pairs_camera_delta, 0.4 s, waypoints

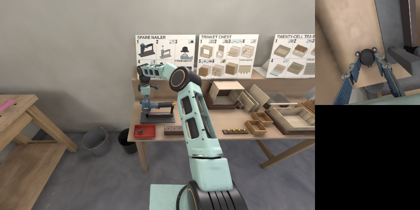R -80 -12 884, 1 72 70, 2 69 -72, 44. Base. Camera 1472, 0 -72 -70

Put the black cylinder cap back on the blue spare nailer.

position x=+0 y=-2 z=-2 grip=-10 | base forward=+0 left=+0 turn_left=+0.0
